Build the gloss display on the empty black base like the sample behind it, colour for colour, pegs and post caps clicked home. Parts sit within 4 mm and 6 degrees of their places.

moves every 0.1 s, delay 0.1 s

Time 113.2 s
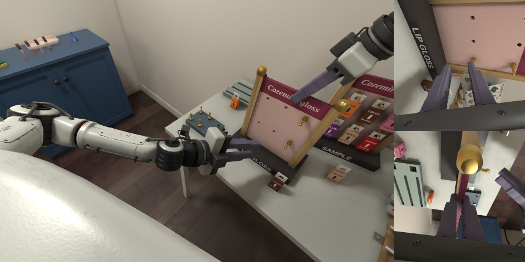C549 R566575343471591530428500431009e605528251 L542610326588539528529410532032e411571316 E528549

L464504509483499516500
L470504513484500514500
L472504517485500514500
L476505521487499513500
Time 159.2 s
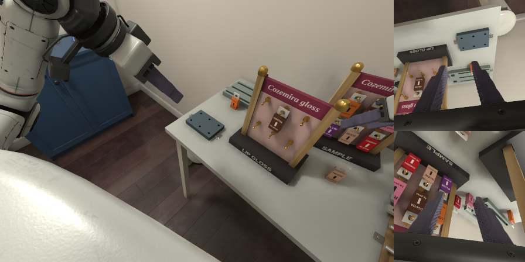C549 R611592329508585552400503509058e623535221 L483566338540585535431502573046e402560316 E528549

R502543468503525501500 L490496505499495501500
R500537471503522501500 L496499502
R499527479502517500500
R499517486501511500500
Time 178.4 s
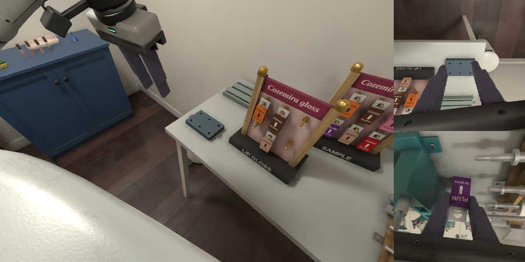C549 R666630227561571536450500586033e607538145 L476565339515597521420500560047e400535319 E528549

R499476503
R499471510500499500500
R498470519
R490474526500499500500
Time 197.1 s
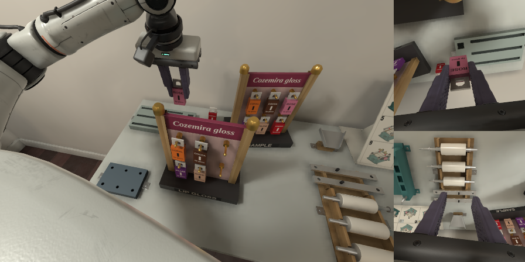C549 R603565270509597524406500535046e626528190 L486577353506596526402500521034e413538326 E528549

L474447478e480462485
L476448478e482462483
L480452476499501500500e485463481
L490462474e493468485
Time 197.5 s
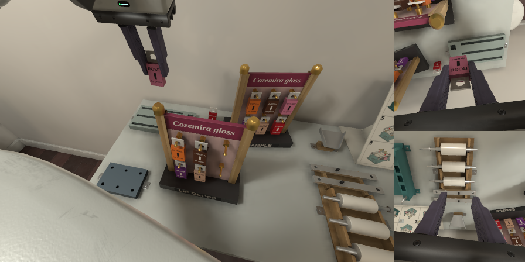C549 R603565270509597524406500535046e626527190 L476557345506596526402500521034e404521319 E528549

L503474473e501472490
L518490472e511475497
L531504469e521479504
L541515468e531481509
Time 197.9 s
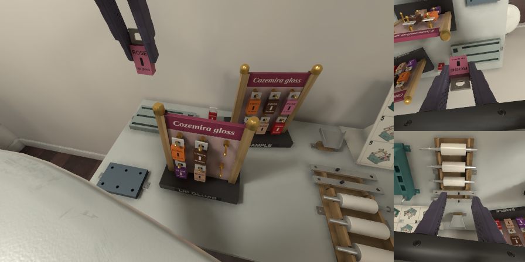C549 R603565270509597524406500535046e626527190 L476542331506597526402500522034e404508315 E528549

L547521469
L549523469
L550524468
L550524468
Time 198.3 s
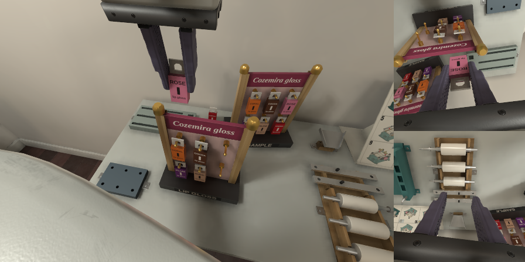C549 R603565270509597524406500535046e626527190 L495550317505597526402499522034e421500319 E528549

L550524468e557488502
L550524468e559490497
L550524469e560495494
L550524469e562505494
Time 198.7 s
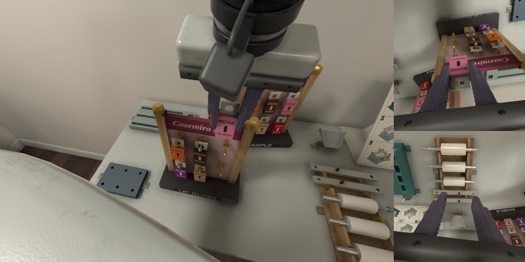C549 R603565270509597524406500535046e626527190 L516561303504597525402499521034e446494320 E528549

L548524470
L541525474
L530525480
L513526491
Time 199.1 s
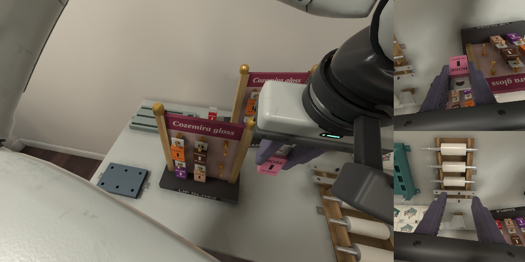C549 R603565270509597524406500535046e626527190 L535571290504597525402499522034e471497315 E528549

L496527503500501499500
L477527513
L463526521
L457525525
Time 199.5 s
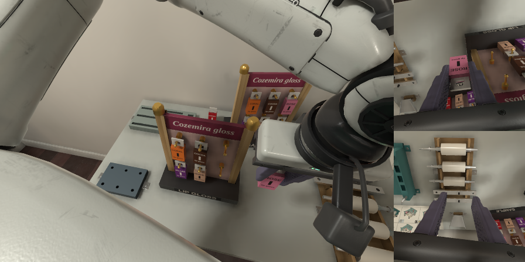C549 R603565270509597524406500535046e626527190 L534583290505597526403499522034e473502318 E528549

L459522524e457510516
L469517518e466506510
L480511512
L490505506
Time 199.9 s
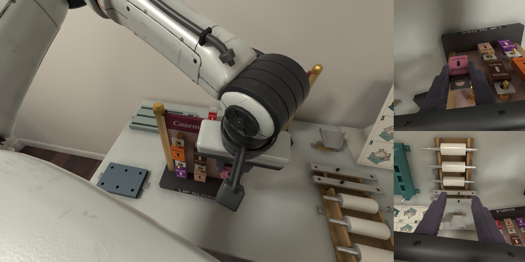C549 R603565270509597524406500535046e627527190 L518593300506597525403500523034e455506325 E528549

hold
hold
hold
hold
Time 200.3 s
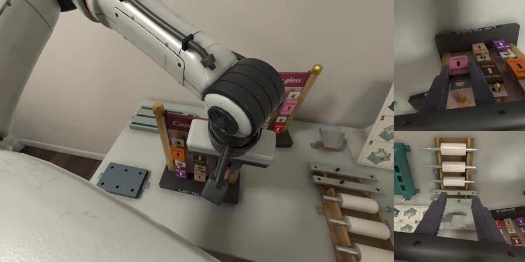C549 R603565270509597524406500535046e626527190 L515594301506597525403500522034e452507326 E528549

L501500503
L501500506
L502500509
L502500511
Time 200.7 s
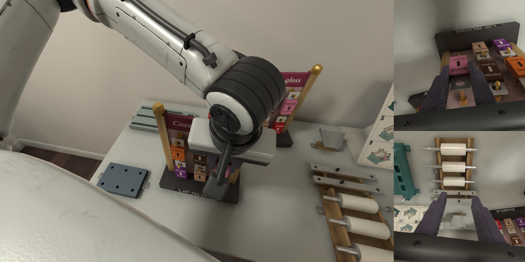C549 R603565270509597524406500535046e626527190 L515594302506597525403500522034e452507326 E528549

L502501511
L502501509
L502502506
L501502504
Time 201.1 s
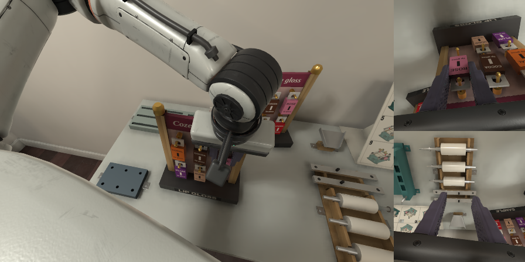C549 R603565270509597524406500535046e626527190 L516594307506597525403500522034e450509327 E528549

hold
hold
hold
L500500500500500500513
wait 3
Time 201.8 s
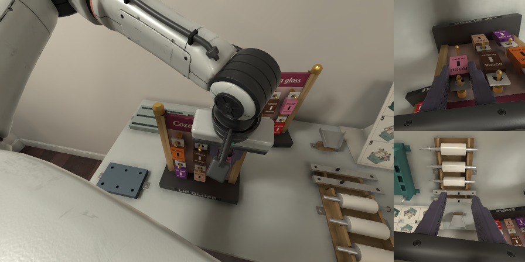C549 R603565270509597524406500535046e626527190 L517595308506597525403500522034e450509327 E528549

hold
hold
hold
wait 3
L499495495
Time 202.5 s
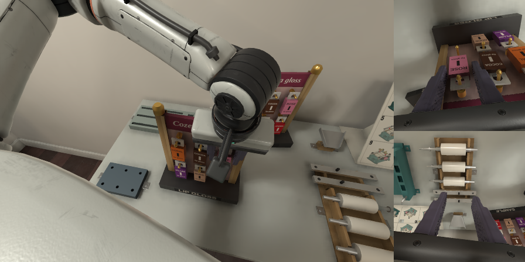C549 R603565270509597524406500535046e626527190 L517595308506597525403500522047e450509327 E528549

L497487488
L495479484500502500500
L492473484500503500500
L485469489500506500500
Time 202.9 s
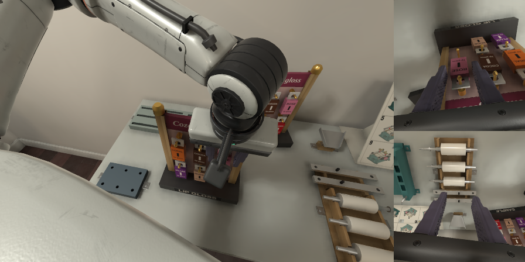C549 R603565270509597524406500535046e626527190 L515590304506597525403500524047e450506326 E528549

L477466498501512499500
L471463507501517499500e445494493
L468459512500519500500e439500490
L474463517500519500500e445508490
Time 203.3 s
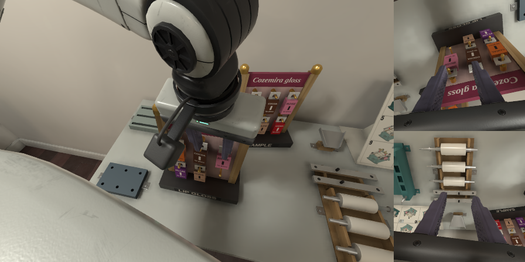C549 R603565270509597524406500535046e626527190 L506575303512596525408501540047e433502323 E528549

L483473525500516500500
L492483529500512500500
L500492527501509500500
L505500527501507500500
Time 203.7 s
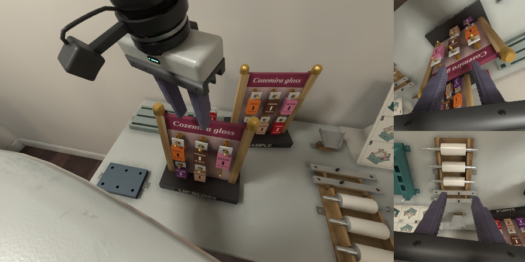C549 R603565270509597524406500535046e626527190 L498562312519596521421502561047e414507320 E528549

L507505530501508500500
L509513537501511500500
L511522544501515499500e498518505
L512530547501518499500e499520506
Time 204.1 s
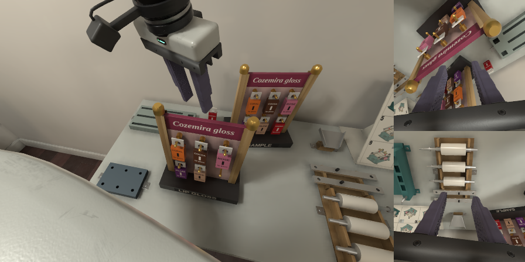C549 R603565270509597524406500535046e626527190 L501563324521596519428502570047e413513322 E528549

L512535547501520499500e502521507
L512539545502521498500e506523508
L512540544502522498500e508522508
L512540544502522498500e514520509
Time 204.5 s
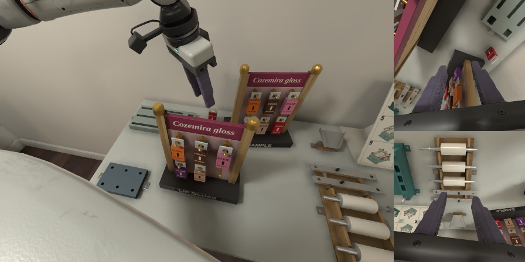C549 R603565270509597524406500535046e626527190 L507579346528595512454502589047e414522325 E528549

L512540544502521498500e520519510
L512540543502521498500
L512540543502521498500
L511538542502520498500
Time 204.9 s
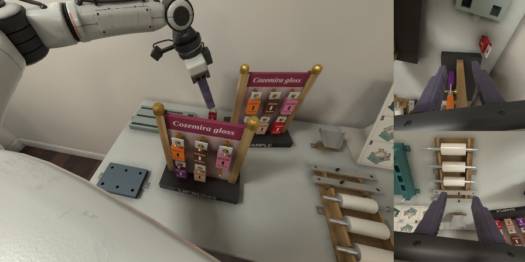C549 R603565270509597524406500535046e626527190 L511596365532595503485502599047e423531329 E528549

L510534538501519499500
L509528530501515499500
L507519521502510499500
L505510512502506499500
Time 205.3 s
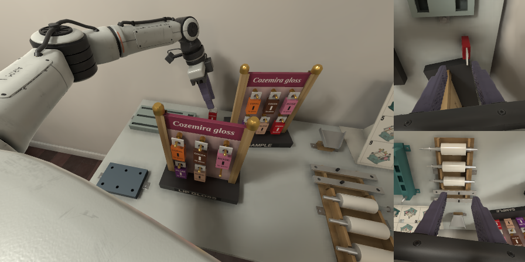C549 R603565270509597524406500535046e626527190 L515612381533594494513502599047e440541332 E528549

L503503505
hold
hold
hold
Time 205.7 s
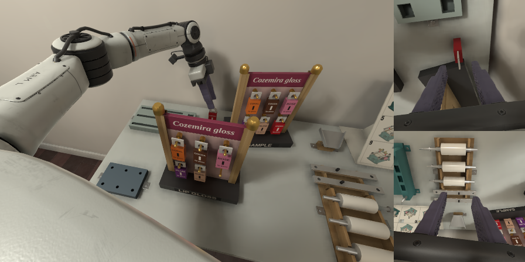C549 R603565270509597524406500535046e626527190 L517614385534594493519500598047e445543332 E528549

L502511500
L504523499500501500500
L506530499
L507530499500501500500
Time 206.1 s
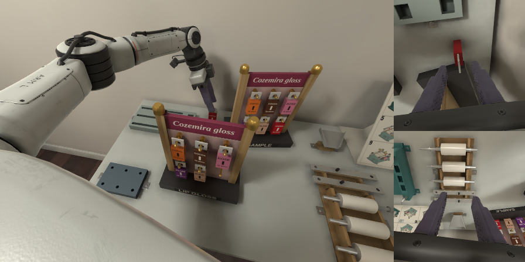C549 R603565270509597524406500535046e626527190 L517619384533594493519500598047e447545332 E528549

L506526498
L504520499
L502511500
L501504500
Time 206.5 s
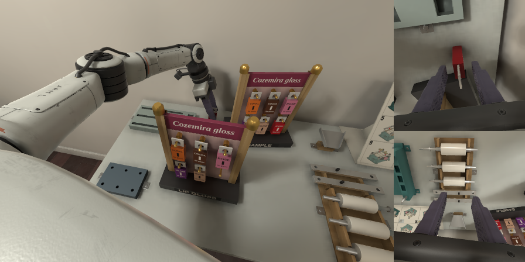C549 R603565270509597524406500535046e626527190 L520631384533594493520500598047e452551330 E528549

Le500497500
hold
hold
L500500500500501500469
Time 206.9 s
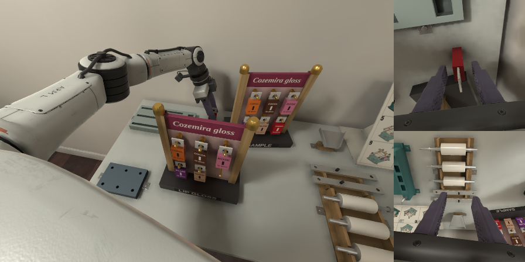C549 R603565270509597524406500535046e626527190 L520632384533594493520500598047e453551330 E528549

hold
hold
hold
hold
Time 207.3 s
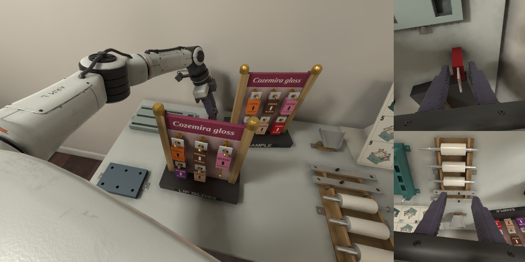C549 R603565270509597524406500535046e626527190 L520632384533594493521500598026e453551330 E528549

hold
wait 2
L499489499
L497480497
L490479492
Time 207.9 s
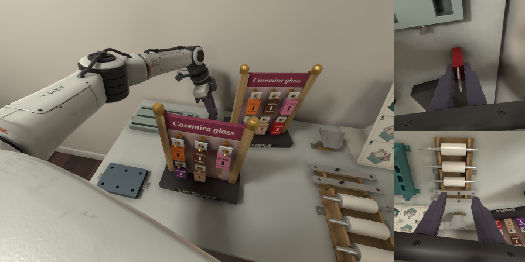C549 R603565270509597524406500535046e626527190 L520632384533594493521500598018e452551331 E528549

L481485485
L470489476e447488498
L462492468e440488493
L457494464e439490487
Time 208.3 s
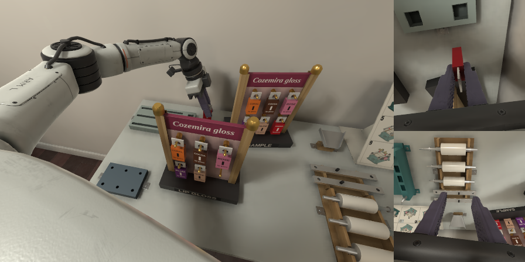C549 R603565270509597524406500535046e626527190 L514623379533594493521499598018e435545331 E528549

L456494462499501500500e442492482
L455495461e446494478
L456496462499501500500e451494475
L455501462
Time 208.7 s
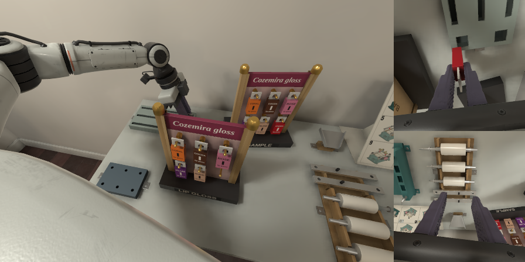C549 R603565270509597524406500535046e626527190 L492620361534594494521499598018e409541324 E528549

L456507462499501500500
L459513465
L465516470
L474514478499501500500
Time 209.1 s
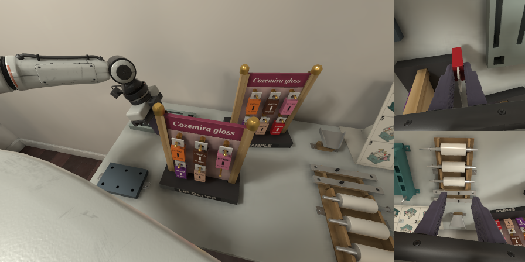C549 R603565270509597524406500535046e626527190 L473623345534594493522499598018e390540310 E528549

L483510486
L492506494
L498502498
hold
